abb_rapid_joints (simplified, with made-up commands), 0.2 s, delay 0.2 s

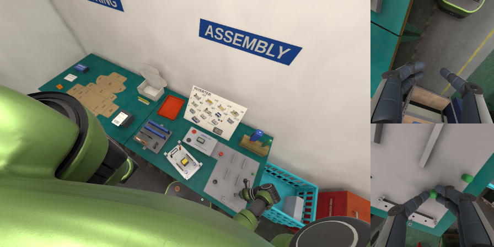R joints 37 -16 85 19 -104 28, 245 -301 18, 1 0 -100, 40 -92 0, 10, tips 0 -14 145, 12 14 146, -12 14 147. L joints 75 10 81 -37 -108 -68, 125 635 150, 0 0 -100, -97 -23 0, 29, tips 0 24 145, 12 -22 146, -12 -22 146. Torso joints 810. Base. Camera 93 25 1015, 45 17 -87, 36 -93 0
T_ROB_R: MoveAbsJ [37.4,-15.8,85.0,19.1,-104.5,27.9], v10, fine, tool0;
T_ROB_R: g_MoveTo 10.5;
T_ROB_R: Set_thumb [0.0,-13.8,145.4];
T_ROB_R: Set_index [11.5,13.8,146.5];
T_ROB_R: Set_middle [-11.5,13.7,146.9];
T_ROB_L: MoveAbsJ [75.3,9.9,80.9,-36.7,-108.3,-68.4], v10, fine, tool0;
T_ROB_L: g_MoveTo 29.2;
T_ROB_L: Set_thumb [0.0,24.0,145.5];
T_ROB_L: Set_index [11.5,-22.3,146.1];
T_ROB_L: Set_middle [-11.5,-22.3,146.1];
Set_torso [810.4];
Set_base [0.0,0.0,0.0];

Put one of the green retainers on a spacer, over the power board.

T_ROB_R: g_MoveTo 0.0;
T_ROB_R: Set_thumb [0.0,-8.3,145.7];
T_ROB_R: Set_index [11.5,9.7,146.5];
T_ROB_R: Set_middle [-11.5,5.8,146.9];
T_ROB_L: g_MoveTo 29.6;
T_ROB_L: Set_thumb [0.0,24.3,145.5];
T_ROB_L: Set_index [11.5,-22.6,146.2];
T_ROB_L: Set_middle [-11.5,-22.6,146.2];
